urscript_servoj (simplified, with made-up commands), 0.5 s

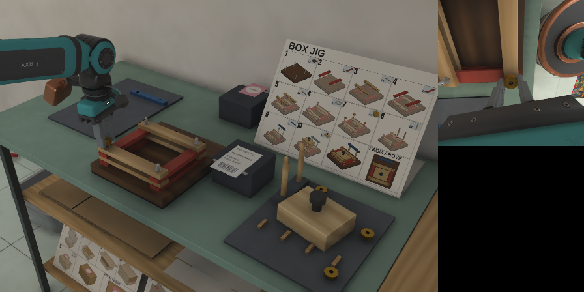R joints 3 -13 119 0 74 -96, 511 -28 100, 0 0 -100, -100 -4 0, 26. Base. Camera -252 -759 730, 74 40 -54, 47 -88 -1
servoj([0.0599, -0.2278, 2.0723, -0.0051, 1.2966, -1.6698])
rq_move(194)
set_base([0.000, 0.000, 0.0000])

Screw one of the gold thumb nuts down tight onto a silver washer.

servoj([0.0615, -0.2280, 2.0745, -0.0006, 1.2946, -0.5278])
rq_move(255)
set_base([0.000, 0.000, 0.0001])
